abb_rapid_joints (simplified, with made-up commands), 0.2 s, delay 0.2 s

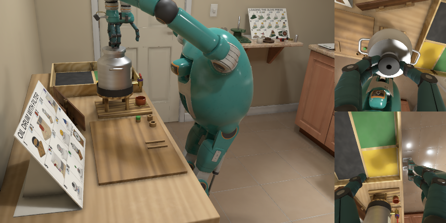R joints 111 98 -73 111 116 -104 -136, 363 -360 273, 0 -1 -100, -100 6 0, 108, tips 0 -63 145, 12 62 147, -12 62 146. L joints 135 32 -91 60 -54 100 -26, 482 -8 334, -1 1 -100, 14 -99 -1, 38, tips 0 27 145, 12 -29 146, -12 -29 146. Torso joints 472. Base. Camera 674 1483 683, -27 -87 -42, -96 28 4
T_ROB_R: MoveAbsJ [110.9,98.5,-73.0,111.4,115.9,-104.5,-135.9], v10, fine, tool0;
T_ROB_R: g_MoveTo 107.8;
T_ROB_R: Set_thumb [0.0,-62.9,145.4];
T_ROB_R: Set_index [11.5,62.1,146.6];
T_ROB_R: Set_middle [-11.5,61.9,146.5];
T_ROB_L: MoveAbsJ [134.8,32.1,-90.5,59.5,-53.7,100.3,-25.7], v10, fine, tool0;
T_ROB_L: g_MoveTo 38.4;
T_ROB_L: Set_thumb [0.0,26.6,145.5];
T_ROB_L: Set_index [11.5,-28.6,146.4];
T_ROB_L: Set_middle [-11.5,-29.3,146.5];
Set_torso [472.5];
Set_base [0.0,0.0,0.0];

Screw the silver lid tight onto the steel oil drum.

T_ROB_R: MoveAbsJ [110.9,98.4,-73.1,111.4,115.9,-104.5,-135.8], v10, fine, tool0;
T_ROB_R: g_MoveTo 108.2;
T_ROB_R: Set_thumb [0.0,-63.1,145.3];
T_ROB_R: Set_index [11.5,63.2,146.4];
T_ROB_R: Set_middle [-11.5,62.7,146.4];
T_ROB_L: MoveAbsJ [131.4,32.5,-83.5,60.6,-58.8,103.2,-72.5], v150, fine, tool0;
T_ROB_L: g_MoveTo 23.0;
T_ROB_L: Set_thumb [0.0,-0.4,133.5];
T_ROB_L: Set_index [11.5,-7.1,139.9];
T_ROB_L: Set_middle [-11.5,-9.3,141.0];
